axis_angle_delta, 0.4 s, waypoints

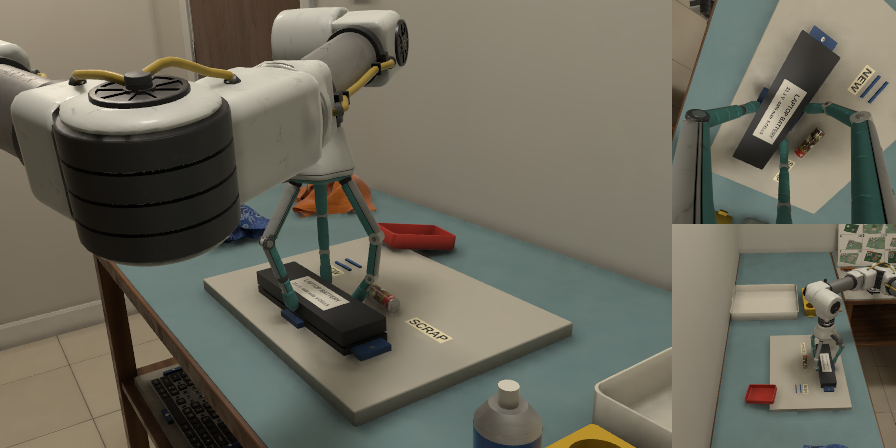R 347 -446 46, 0 0 -100, 95 -32 0, 70, tips 0 -46 199, 34 21 199, -34 20 199. Base. Camera -209 -922 372, 73 60 -31, 62 -78 -5

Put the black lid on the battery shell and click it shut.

position: 0.0 -0.1 -0.2; gripper: 5.5; thumb: 0.0 0.1 0.0; index: 0.0 0.0 0.1; middle: 0.1 0.0 0.0
base: 0.0 0.0 0.0
